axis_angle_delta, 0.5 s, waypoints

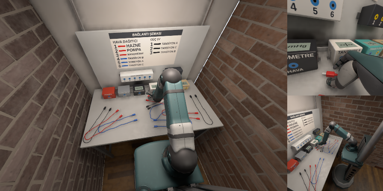R 666 17 15, 33 43 -84, 80 -60 1, 20, tips 15 22 124, 15 72 126, 7 43 74. Base. Head -7 50. Camera 15 163 812, 64 -8 -77, -12 -99 0

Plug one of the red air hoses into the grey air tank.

position: 0.0 0.1 -0.9; rotation: -0.31 0.93 -0.19 0.3; gripper: 1.3; thumb: 0.0 0.8 -0.1; index: 0.1 -0.8 -0.2; middle: 0.0 0.0 -0.2
base: 0.0 0.0 0.0
